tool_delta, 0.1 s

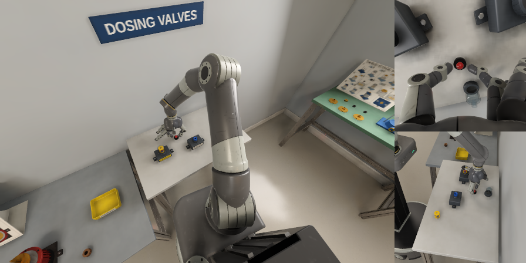R -147 779 582, 0 100 0, -99 0 -12, 34, tips 0 -30 176, 30 125 157, 0 28 178, -30 120 161. Camera 816, 0 79 62, 100 0 0

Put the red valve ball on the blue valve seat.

R500500505500500500499t500500500i500500500m500500500r500505495
